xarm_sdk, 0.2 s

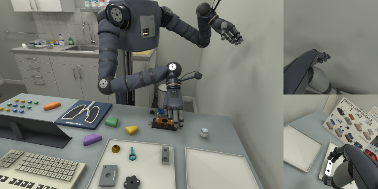R 521 -262 139, 17 -1 -99, 51 -85 9, 44, tips 15 17 124, 24 76 125, 6 76 126, -10 40 66, -22 39 59. L 531 183 420, 60 -45 -66, -50 -86 13, 96, tips 15 12 123, 21 -106 124, 4 -106 125, -13 -107 122, -28 -104 102. Base. Camera 758 -741 535, -60 65 -46, 73 68 0
right.set_servo_cartesian([520.9, -262.3, 138.8, 174.6, -7.9, 31.9])
right.set_gripper_position(387)
right.move_thumb(15.1, 17.3, 124.1)
right.move_index(23.7, 76.2, 125.4)
right.move_middle(6.4, 75.9, 125.6)
right.move_ring(-9.8, 40.1, 65.7)
right.move_little(-21.6, 39.4, 59.0)
left.set_servo_cartesian([531.1, 182.6, 420.2, 168.9, -47.4, -22.0])
left.set_gripper_position(850)
left.move_thumb(15.0, 12.0, 123.1)
left.move_index(21.1, -105.6, 124.2)
left.move_middle(4.0, -106.2, 125.3)
left.move_ring(-12.6, -106.9, 121.5)
left.move_little(-28.2, -104.4, 102.2)
base.move(0.0, 0.0, 0.0)

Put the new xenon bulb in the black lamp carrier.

right.set_servo_cartesian([543.3, -213.2, 135.5, 176.1, -5.4, 38.2])
right.set_gripper_position(386)
right.move_thumb(14.7, 17.8, 124.2)
right.move_ring(-9.8, 40.9, 65.8)
right.move_little(-21.3, 39.3, 58.4)
left.set_servo_cartesian([531.0, 182.7, 420.0, 168.9, -47.4, -22.0])
base.move(0.0, -0.2, 0.0)
